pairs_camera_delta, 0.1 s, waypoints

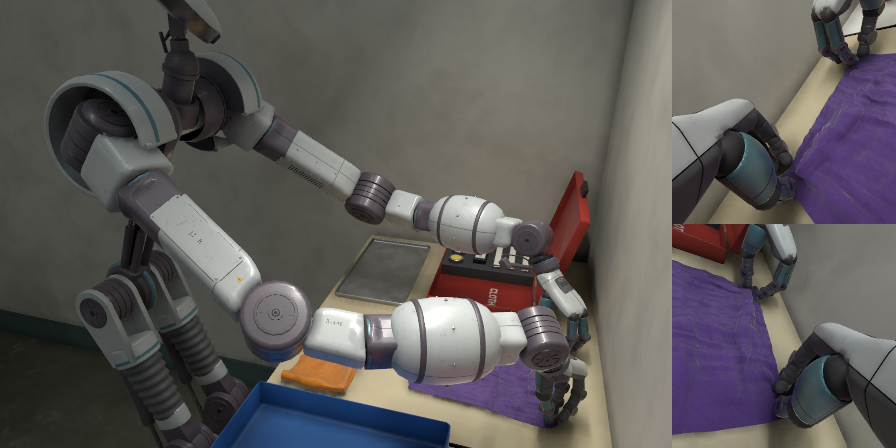R 428 367 1135, 0 93 38, 84 -21 51, 5, tips 21 45 153, 30 71 155, 6 71 154. L 520 278 1356, 0 92 38, -60 -30 74, 17, tips 21 -39 153, 30 -77 154, 6 -77 155. Base. Camera 802, 0 -92 -38

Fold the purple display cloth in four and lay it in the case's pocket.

R: position x=+1 y=+0 z=+0 grip=+5 thumb thumb_x=+0 thumb_y=-4 thumb_z=+0 index index_x=+0 index_y=+4 index_z=+0 middle middle_x=+0 middle_y=+4 middle_z=+0 | L: position x=+2 y=+0 z=+0 rotation rx=-0.2 ry=-0.6 rz=-0.2 grip=+5 thumb thumb_x=+0 thumb_y=+4 thumb_z=+0 index index_x=+0 index_y=-4 index_z=+0 middle middle_x=+0 middle_y=-4 middle_z=+0 | base forward=-1 left=+0 turn_left=+0.0
